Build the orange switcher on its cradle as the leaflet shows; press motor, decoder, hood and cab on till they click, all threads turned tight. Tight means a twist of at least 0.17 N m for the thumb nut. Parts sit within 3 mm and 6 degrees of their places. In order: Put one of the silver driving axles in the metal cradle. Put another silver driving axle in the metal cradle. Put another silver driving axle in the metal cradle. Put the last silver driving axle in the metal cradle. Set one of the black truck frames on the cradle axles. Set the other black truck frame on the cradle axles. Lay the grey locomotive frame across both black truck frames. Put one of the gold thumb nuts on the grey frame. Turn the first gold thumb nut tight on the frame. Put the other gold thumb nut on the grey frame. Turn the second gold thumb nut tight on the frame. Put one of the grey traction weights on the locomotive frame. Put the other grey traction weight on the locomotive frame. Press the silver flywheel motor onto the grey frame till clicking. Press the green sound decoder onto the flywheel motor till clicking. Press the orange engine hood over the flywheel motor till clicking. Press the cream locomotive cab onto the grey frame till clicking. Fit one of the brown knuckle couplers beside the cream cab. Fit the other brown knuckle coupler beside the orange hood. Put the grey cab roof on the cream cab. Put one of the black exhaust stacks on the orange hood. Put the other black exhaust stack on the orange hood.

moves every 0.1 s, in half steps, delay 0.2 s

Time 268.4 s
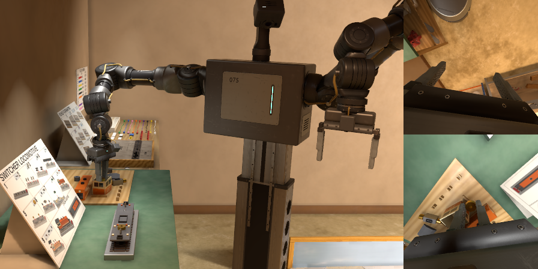C512 R418632631500600500458500409024e411539685 L596569497500600500589500454110e647474525

R553498397500450500500e479510371
R555498396500452500500e487498363
R554498399500458500500e496486363
R552498401500462500500e506474363
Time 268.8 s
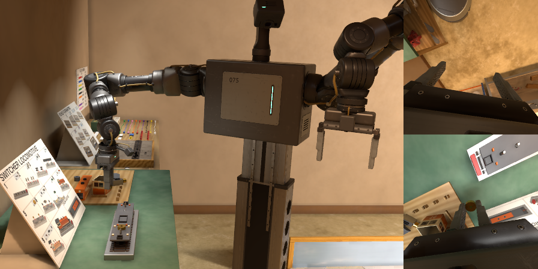C512 R429632610500600500494500400024e406546662 L596569497500600500589500454110e647474525

R548502410500470500500e512470378
R541504422500476498500e518472395
R531506443500484498500e517478424
R521508460498488500500e515480443
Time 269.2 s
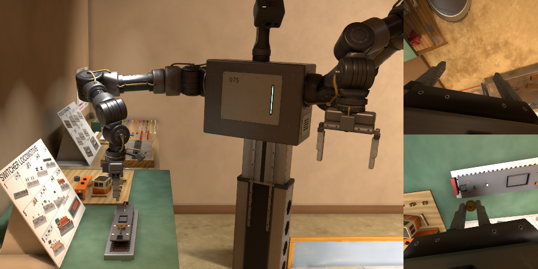C512 R439632590500600501521501402024e406541634 L596569497500600500589500454110e647474525

R513508476498494500500e510486465
R506508490e504496485
R501504498e501504498
hold
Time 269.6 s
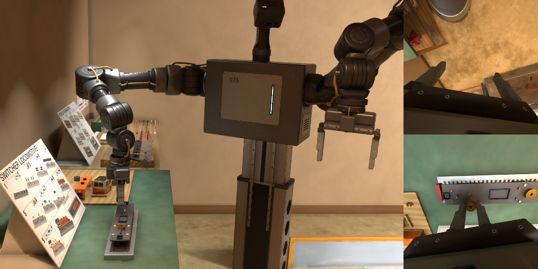C512 R444633580500600500530500404024e409537621 L596569497500600500589500454110e647474525

R500502500
hold
hold
hold
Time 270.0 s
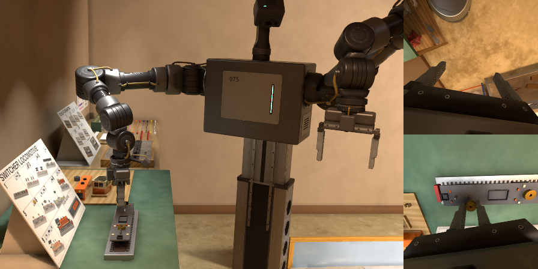C512 R444634580500600500529500404024e409538621 L596569497500600500589500454110e647474525

R509504504500498500500
R518508506
R518512508
R514514505
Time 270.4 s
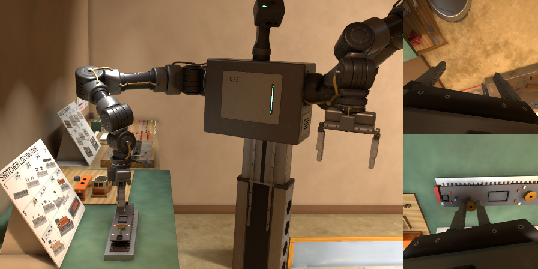C512 R445635580500600500530500405024e409538621 L596569497500600500589500454110e647474525

R509514504
R504512501
R500508500
R498506500
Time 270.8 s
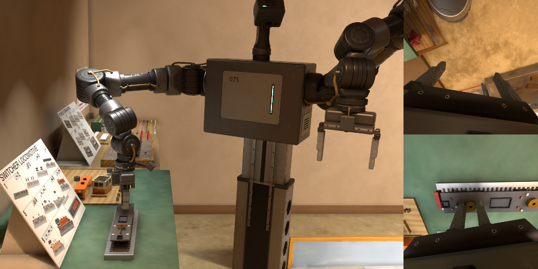C512 R448637581500600500530500405024e410540619 L596569497500600500589500454110e647474525

hold
hold
hold
R498506500500548500500
R498506500500596500500
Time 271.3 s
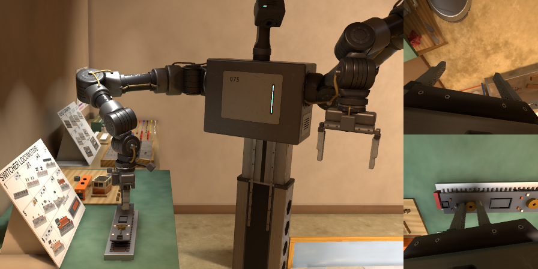C512 R448638581500600500530500405024e410541619 L597569497500600500589500454110e647474525

R500506500500622500500e500508500
R500506500500626500500
R500506500500626500500
R498506500500626500500
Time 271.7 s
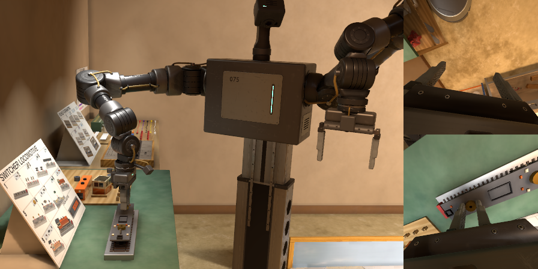C512 R448638581500600500479500402024e410542620 L597569497500600500589500454110e647474525

R498506500500626500500
R498506500500626500500e500508502
R499506502500626500500
R499508502500626500500
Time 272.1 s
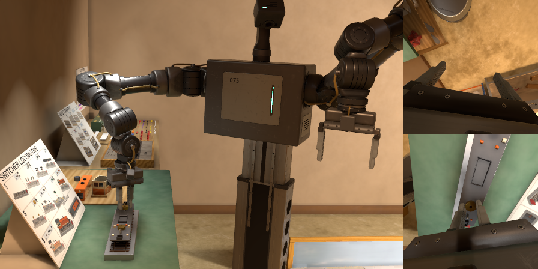C512 R447638581500600500412500453024e410544620 L597569497500600500589500454110e647474525

R499508502500626500500
R499506502500624500500e500506502
R500508502500624500500e502494493
R500504500500624500500e502486491
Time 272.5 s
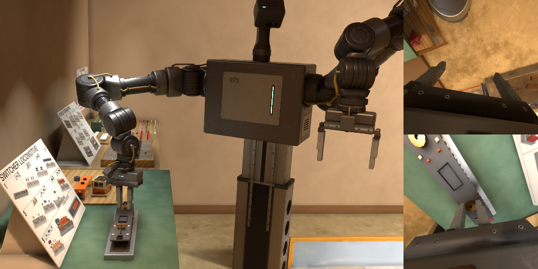C512 R447638581500600500407500537024e410545621 L597569497500600500589500454110e647474525

R500502500500624500500
R500502500500624500500
R500502500502624500500
R500502502502624500500e500504500
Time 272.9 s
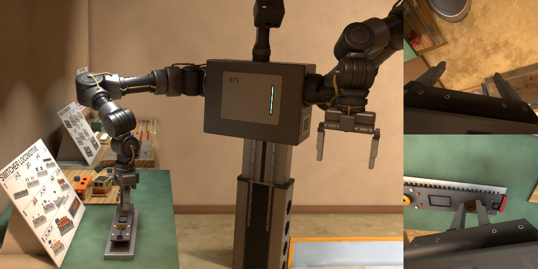C512 R447638581500600500468500595024e410544621 L596569497500600500589500454110e647474525

R500502502500622500500
R500502502500624500500e500498500
R500502502502624500500e501488494
R500502502502624500500
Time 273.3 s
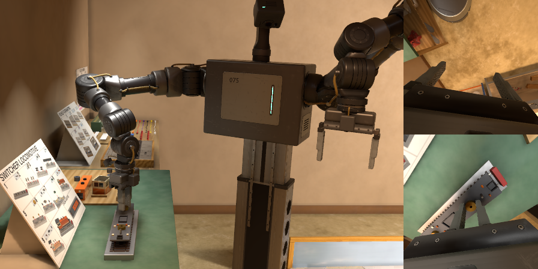C512 R447638581500600500551500586024e410545622 L596569497500600500589500454110e647474525

R502500501502624500500
R502500500500624500500e502508500
R502502500500624500500
R502502500500616500510
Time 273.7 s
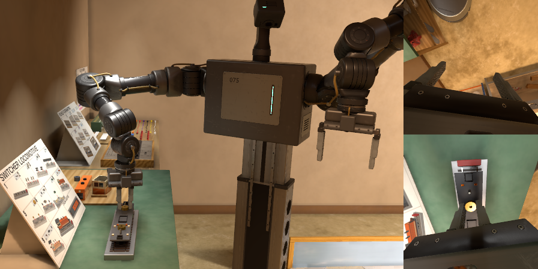C512 R447638581500600500599500517024e410545621 L596569497500600500589500454110e647474525

R500502500500576500507
R500502500500532500500
R500500500
hold
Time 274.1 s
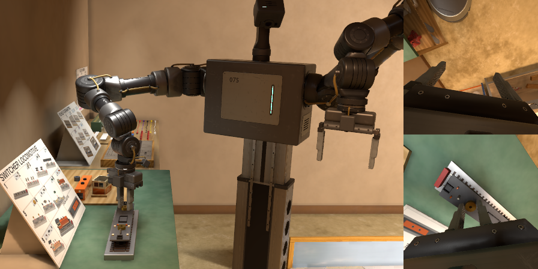C512 R448639581500600500584500446034e410546621 L596569497500600500589500454110e647474525

hold
R500498500500450498500e500488498
R500500500500404498500
R500500500500378500500
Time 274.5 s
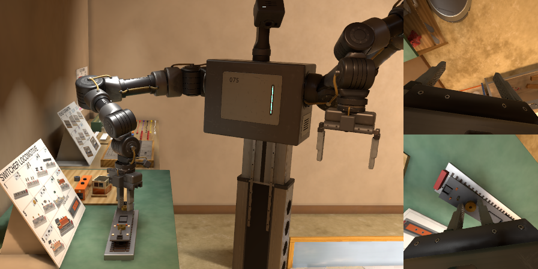C512 R448639581500600500582500443031e410546621 L596569497500600500589500454110e647474525

R500500500500378500500
R500498500500376500500e499488496
R500500500500376500500
R500500500500376500500
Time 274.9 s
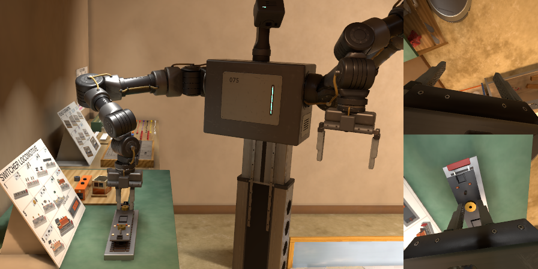C512 R448639581500600500599500514031e410545621 L596569497500600500589500454110e647474525

R500500500500376500500
R500498500500376500500e501492496
R500500500500376500500
R500500500500376500500
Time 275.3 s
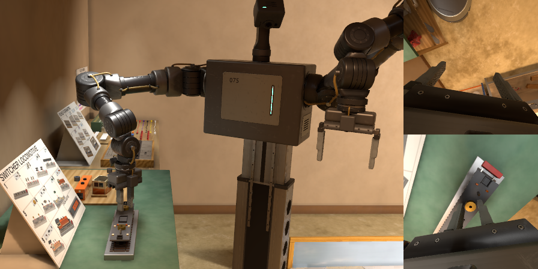C512 R448639581500600500553500585031e410543620 L596569497500600500589500454110e647474525

R500500500500378498500e500488498
R500500500500378498500
R498500500500378500500
R500500500500378500500
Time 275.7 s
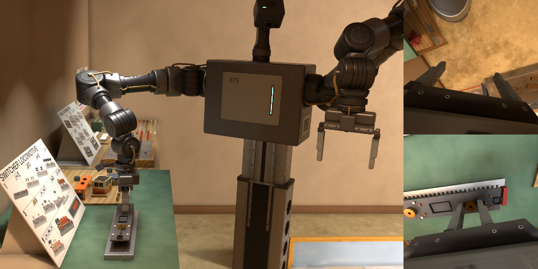C512 R448639581500600501470500595031e410542619 L596569497500600500589500454110e647474525

R500498500500376500500e501492496
R500500500500374498500
R500500500500376498500e501486496
R500500500500376498500
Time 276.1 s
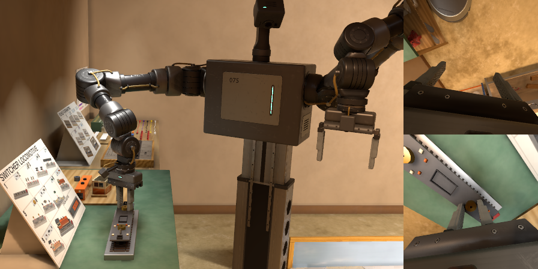C512 R447638581500600501408500540031e410540618 L596569497500600500589500454110e647474525

R500498500500376500500
R500500500500376500500
R500500500500376500500
R500500500500376498500e500488498
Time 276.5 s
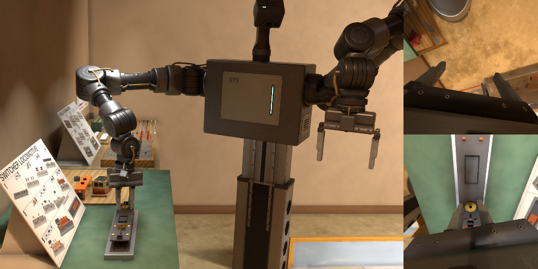C512 R447638581500600501410500456031e411538618 L596569497500600500589500454110e647474525

R500500502500376498500
R500498500500378498500
R500500500500384500484
R500500500500424500500
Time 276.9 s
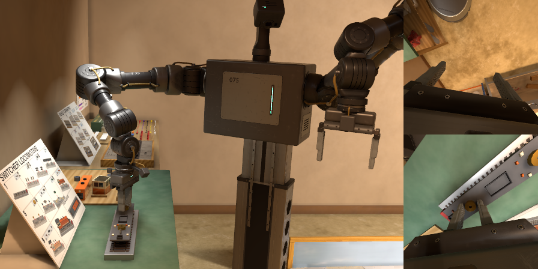C512 R447638581500600500475500403031e411536617 L596569497500600500589500454110e647474525

R500500500500468500500
R500500500
hold
hold
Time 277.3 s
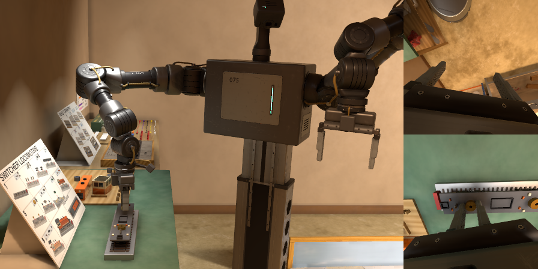C512 R447638581500600500530500405024e411536617 L596569497500600500589500454110e647474525

R500500500500548500500e501498498
R500500500500596500500
R500500500500622500500
R500500500500624500500
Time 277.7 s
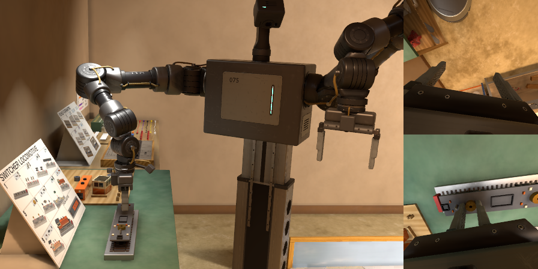C512 R447638581500600501499501400024e411536617 L596569497500600500589500454110e647474525

R500500500500624500500e500506502
R500500500500624502500
R500500500500624502500
R500500500500622500500
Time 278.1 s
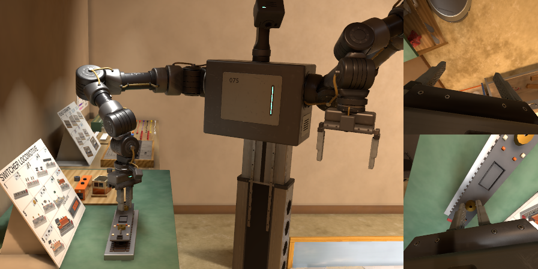C512 R447638581500600500423501436024e411538618 L596569497500600500589500454110e647474526

R500500500500624500500e499506504
R500500500500624502500
R500500500500624502500
R500500500500624502500
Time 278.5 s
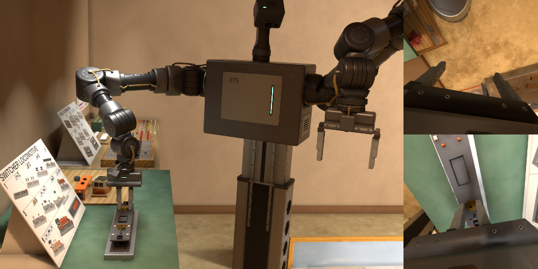C512 R447638581500600500401500516024e410539618 L596569497500600500589500454110e647474525

R500500500500624500500e500506502
R500500500500624500500
R500500500500624500500
R500500500500622502500e500506500
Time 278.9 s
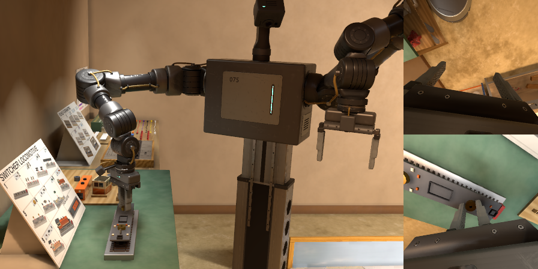C512 R447639581500600500449500586024e410541620 L596569497500600500589500454110e647474525

R500500500500624502500
R500500500500624500500
R500500500500624500500e500508502
R500500500500624500500
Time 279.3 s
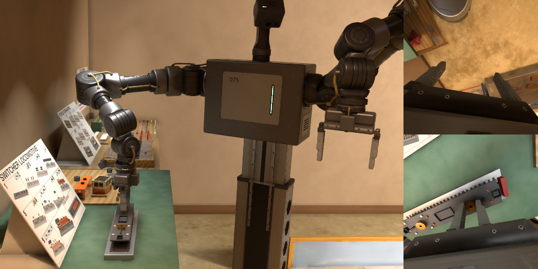C512 R447639581500600500521500598024e410542620 L596569497500600500589500454110e647474525

R500500500502624500500
R500500500500624500500e499502502
R500500500500624500500
R500500500500624500500
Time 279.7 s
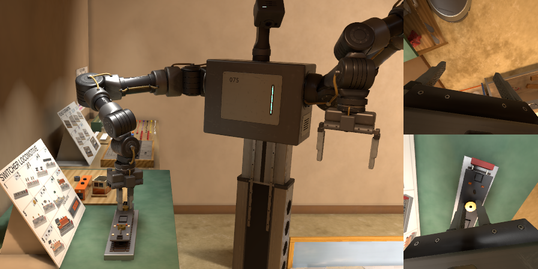C512 R447639581500600500588500547024e410544621 L596569497500600500589500454110e647474525

R500500500500624500500
R500500500500614500510e500506502
R500500500500574500507
R500500500500532500500
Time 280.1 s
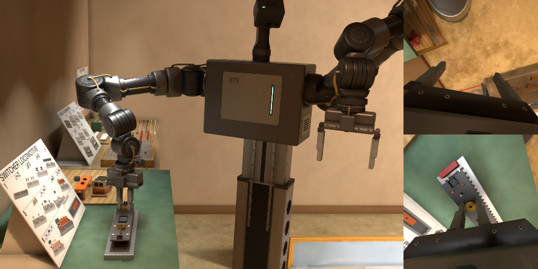C512 R447639581500600500593500464024e410546621 L596569497500600500589500454110e647474525

hold
hold
hold
R500500502500450500500
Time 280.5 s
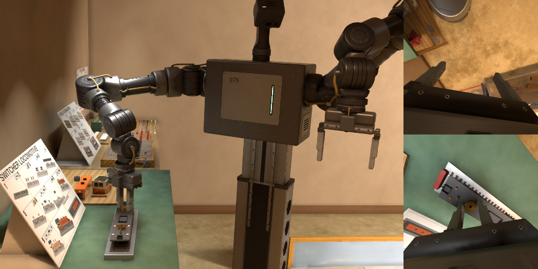C512 R447639581500600500582500443031e410546621 L596569497500600500589500454110e647474525

R500500502500404500500e500492498
R500500500500380498500
R501500498500376498500
R500500500500376500500
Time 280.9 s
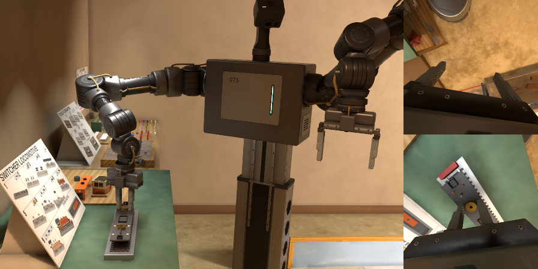C512 R447639581500600500600500492031e410545621 L596569497500600500589500454110e647474525

R500500502500376500500e501488494
R500500502500376500500
R500498500500376500500
R500498500500376500500
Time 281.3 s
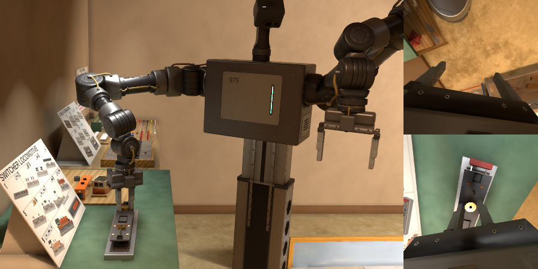C512 R447639581500600500578499563031e410544621 L596569497500600500589500454110e647474525

R500500500500376500500e501488494
R500500500500376500500
R500500500500376500500
R500500500500376498500
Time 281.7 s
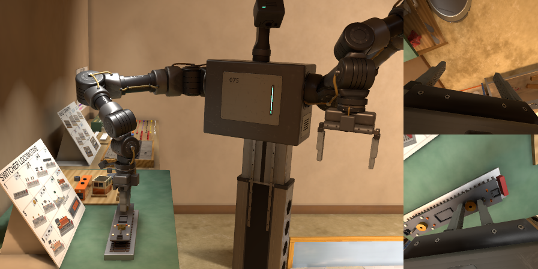C512 R447639581500600501502499600031e410542620 L596569497500600500589500454110e647474525

R500500500500376498500e501494498
R498500500500376500500
R500500500498378500500
R500500500500378498500e500490498
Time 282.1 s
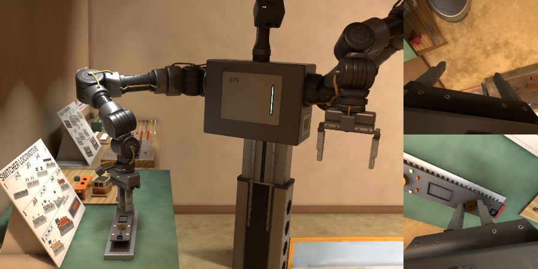C512 R447639581500600501425500566031e410541619 L596569497500600500589500454110e647474525

R500498500500376498500
R500498500500376500500
R500500502500378500500e502490493
R500500500500376500500
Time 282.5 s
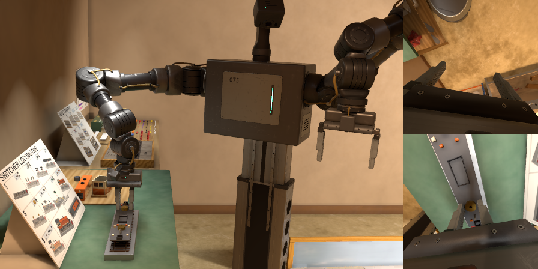C512 R447639581500600501403500476031e410539618 L596569497500600500589500454110e647474525

R500500498500376498500
R500500500500376498500
R500500500500376498500e501486496
R500500502500376500500
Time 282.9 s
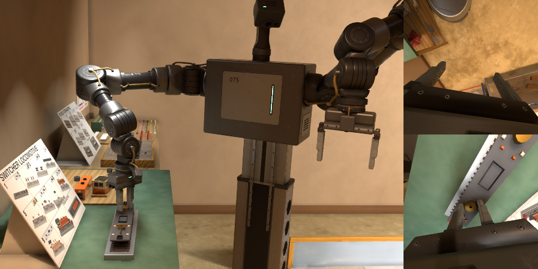C512 R447639581500600501446501416031e411538617 L596569497500600500589500454110e647474525

R500498500500384500484
R502500501500424500500
R500500500500468500500
R500500500
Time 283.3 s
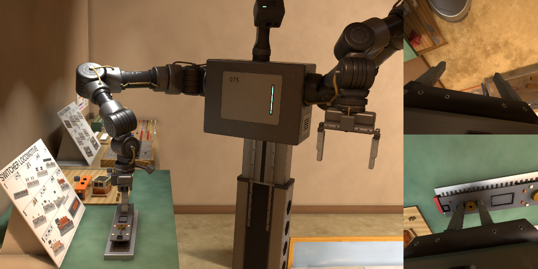C512 R447639581500600500524500403031e411536616 L596569497500600500589500454110e647474525

hold
hold
R500500500500548500500
R500500500500596500500
R500500500500620500500e497504505
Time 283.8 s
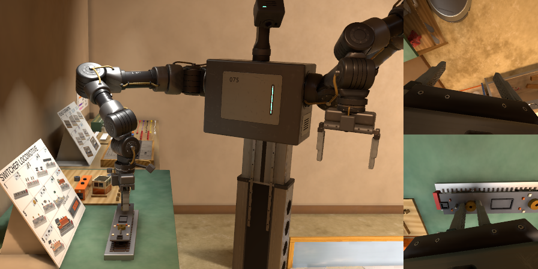C512 R447639581500600500530500405024e411536616 L596569497500600500589500454110e647474525

R500500500500624500500
R500500500500624500500
R500500500500624502500
R500500500500624502500e499508502
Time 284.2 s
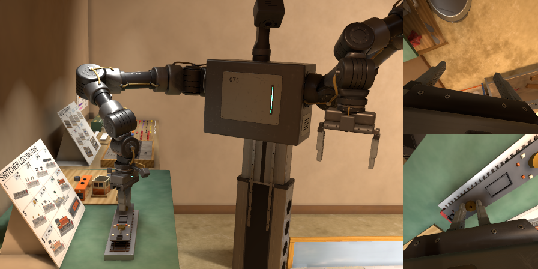C512 R447639581500600500458501409024e411537617 L596569497500600500589500454110e647474525

R500500500500624500500
R500500500500622500500
R500500500500624500500e500506502
R500500502500624502500
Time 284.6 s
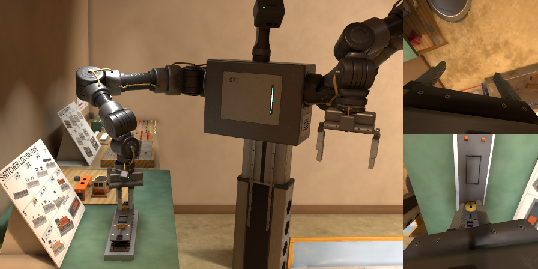C512 R447639581500600500404500473024e410539618 L596569497500600500589500454110e647474525

R500500502500624502500
R500500500500624500500
R500500500500622500500e500506502
R500500500500624500500
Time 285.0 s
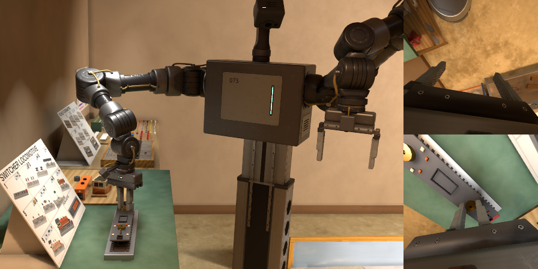C512 R447639581500600500417500556024e410541619 L596569497500600500589500454110e647474526

R500500500500624502500
R500500500502622500500e500508502
R500500500502622500500
R500500500500624500500e502506500
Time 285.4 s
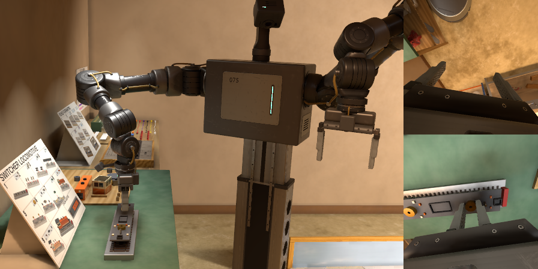C512 R447639581500600500489500599024e410542620 L596569497500600500589500454110e647474525

R502500500500626500500
R502500500500624500500
R502500500500624500500e500502500
R500500500500624500500
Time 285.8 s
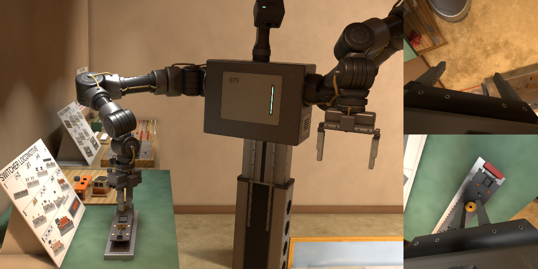C512 R447639581500600500568500573024e410544621 L596569497500600500589500454110e647474525

R500500500500624500500
R500500500500624500500
R500500500500616500510
R500500500500576500507
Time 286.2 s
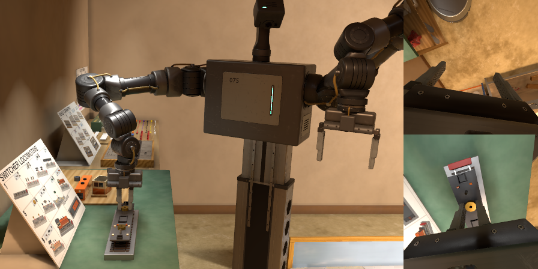C512 R447639581500600500599500484024e410546621 L596569497500600500589500454110e647474525

hold
hold
hold
hold
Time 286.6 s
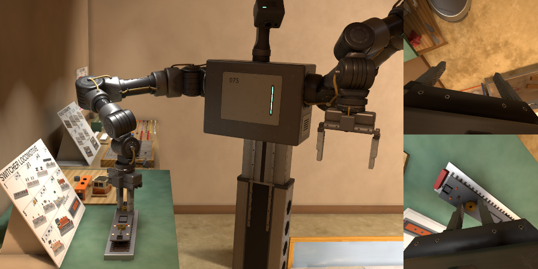C512 R447639581500600500582500443031e410547621 L596569497500600500589500454110e647474525

R500500500500452500500e501492496
R500500500500404498500
R500500500500380498500
R500500500500378500500e499488496
R500500500500376500500
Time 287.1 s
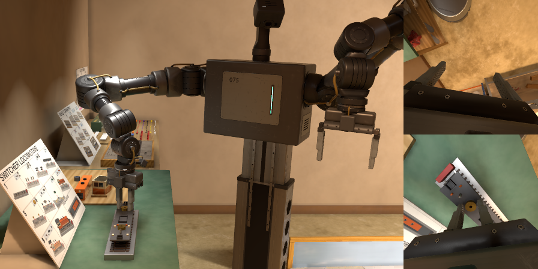C512 R447639581500600500596500472031e410546621 L596569497500600500589500454110e647474525

R502500500500376500500
R502500500500376500500
R500500502500376500500e499488496
R499500502500378500500
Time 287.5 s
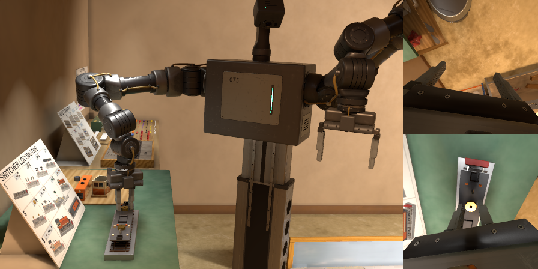C512 R448639581500600500584500554031e410544620 L596569497500600500589500454110e647474525

R500498500500376500500
R500498500500376500500
R500500500500376500500
R500500500500376498500e501488496
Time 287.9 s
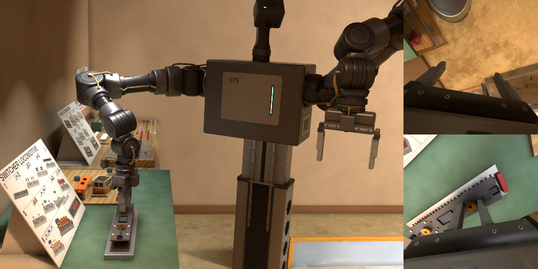C512 R448639581500600501503499600031e410542619 L596569497500600500589500454110e647474525

R500500500500376498500
R500500500500376500500
R500500500500378500500
R500500500500376500500e501492496
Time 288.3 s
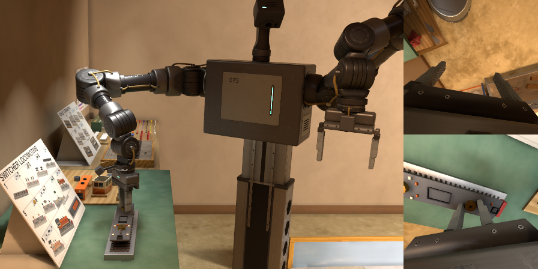C512 R447639581500600501433500574031e410541619 L596569497500600500589500454110e647474525

R500500500500376498500
R500500500500376498500
R500500502500378500500e501492496
R500498500500376500500
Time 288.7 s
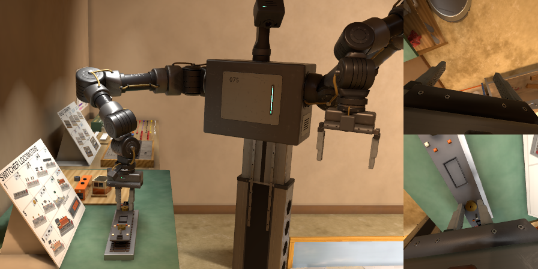C512 R448639581500600501400500497031e410539618 L596569497500600500589500454110e647474525

R500498500500376498500e501486494 Le500500502
R500500500500376498500
R500500500500376498500
R500500500500378500500
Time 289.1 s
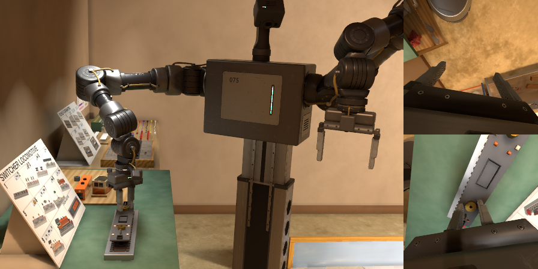C512 R448639581500600501437501422031e411538617 L596569497500600500589500454110e647474525

R500500500500384500484e502490493
R500500500500424500500
R500500502500468500500
hold
